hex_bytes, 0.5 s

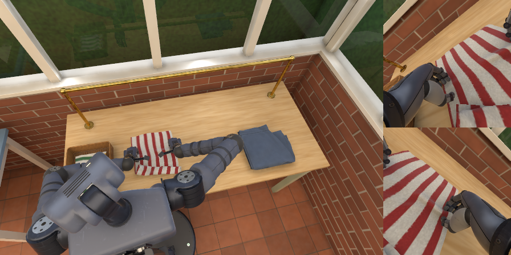R -86 1259 558, -8 100 1, -29 -3 96, 19, tips 16 33 122, 21 65 124, 4 69 124, -12 67 121, -28 69 109. L -297 1258 502, 6 100 5, 22 3 -97, 31, tips 15 -25 124, 21 -71 125, 4 -71 125, -13 -69 122, -28 -71 109. Base. Camera 1273, 3 87 50, 100 -3 0

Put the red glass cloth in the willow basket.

800800800800800800FFF8048407F28017BB7F28007C17F28007C48007FF7CC800800800800800800800FFF81B6D37A17F389E7D88008607E480083D8007FE84D801800800800
